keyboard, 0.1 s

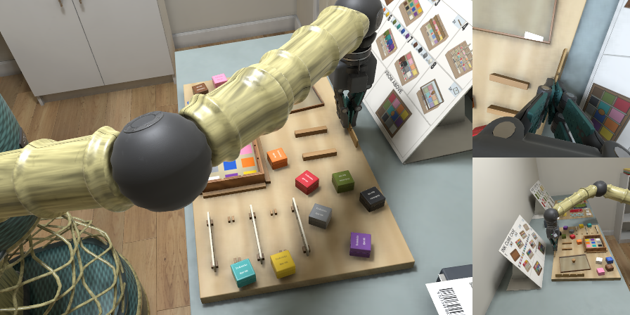R 173 636 735, -1 100 0, 99 1 12, 2. Camera 691, -7 71 70, 99 10 0

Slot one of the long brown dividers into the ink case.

> a1 r11 x2
